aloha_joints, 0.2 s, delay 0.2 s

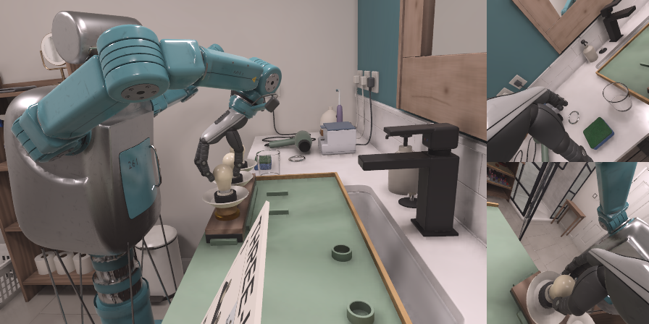R joints 125 25 -114 88 137 -108 -139, 424 -178 153, 0 0 -100, -96 -27 0, 40, tips 15 19 124, 24 73 126, 6 74 126. L joints 123 81 -82 129 -95 87 -132, 428 333 227, 0 0 -100, -100 0 0, 96, tips 15 12 123, 21 -106 124, 4 -106 125. Torso joints 255. Base. Camera 567 -836 368, -14 95 -28, 99 11 -9
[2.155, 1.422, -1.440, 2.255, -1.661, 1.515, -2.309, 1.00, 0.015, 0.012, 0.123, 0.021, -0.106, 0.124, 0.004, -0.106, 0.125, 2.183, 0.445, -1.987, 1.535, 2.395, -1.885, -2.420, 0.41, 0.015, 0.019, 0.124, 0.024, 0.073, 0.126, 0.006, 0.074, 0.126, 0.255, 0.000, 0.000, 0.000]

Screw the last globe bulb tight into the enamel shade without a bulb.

[2.149, 1.423, -1.444, 2.256, -1.666, 1.509, -2.307, 1.00, 0.015, 0.012, 0.123, 0.021, -0.106, 0.124, 0.004, -0.106, 0.125, 2.186, 0.678, -1.999, 1.605, 2.549, -1.546, -1.768, 0.23, 0.016, 0.037, 0.121, 0.023, 0.064, 0.124, 0.007, 0.064, 0.123, 0.257, 0.000, 0.000, 0.000]
